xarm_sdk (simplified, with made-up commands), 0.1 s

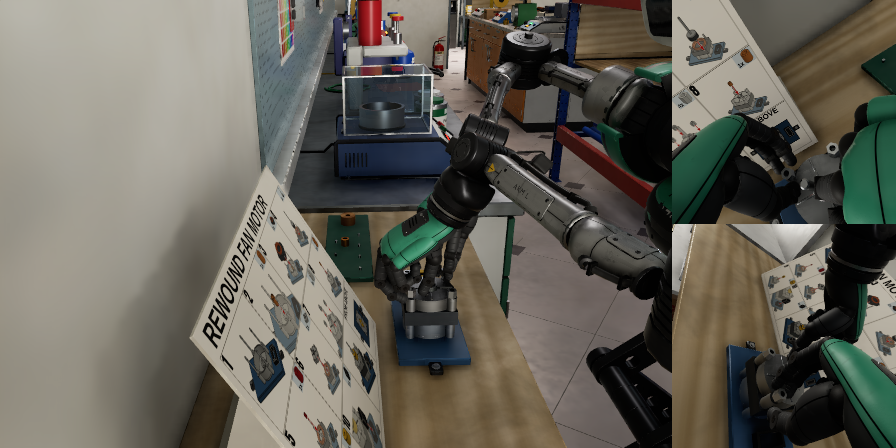R 433 -35 952, 15 13 -98, 49 85 19, 17, tips 15 31 124, 24 64 126, 6 62 125, -10 40 65, -21 39 58. L 492 30 952, -13 -15 -98, -99 2 13, 15, tips 15 -32 124, 24 -63 125, 6 -62 125, -10 -41 59, -22 -41 54. Base. Camera 573 762 1363, 3 -92 -39, -100 -2 -3
right.set_servo_cartesian([432.6, -34.5, 951.8, 169.1, 3.6, 149.1])
right.set_gripper_position(152)
right.move_thumb(14.7, 30.6, 124.2)
right.move_index(23.8, 63.6, 125.7)
right.move_middle(6.0, 62.0, 124.9)
right.move_ring(-9.8, 40.0, 65.5)
right.move_little(-21.2, 38.7, 58.4)
left.set_servo_cartesian([492.2, 30.0, 951.7, 172.6, -8.8, -89.9])
left.set_gripper_position(134)
left.move_thumb(15.2, -32.2, 123.9)
left.move_index(24.2, -62.6, 124.9)
left.move_middle(5.5, -62.0, 124.9)
left.move_ring(-10.0, -40.9, 59.3)
left.move_little(-22.1, -40.5, 54.2)
base.move(0.0, 0.0, 0.0)

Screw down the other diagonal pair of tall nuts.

right.set_servo_cartesian([434.7, -33.2, 952.8, 170.4, 6.3, 163.8])
right.set_gripper_position(159)
right.move_thumb(14.8, 30.1, 124.2)
right.move_index(24.4, 63.8, 125.8)
right.move_middle(6.3, 63.5, 125.2)
right.move_ring(-9.8, 40.1, 65.5)
right.move_little(-20.6, 38.8, 59.8)
left.set_servo_cartesian([493.9, 30.3, 951.7, 170.5, -6.3, -74.9])
left.set_gripper_position(148)
left.move_thumb(15.3, -31.5, 124.3)
left.move_index(24.2, -62.7, 124.9)
left.move_middle(6.5, -63.2, 125.4)
left.move_ring(-9.9, -41.4, 63.2)
left.move_little(-22.1, -40.5, 56.1)
base.move(0.1, 0.0, 0.0)
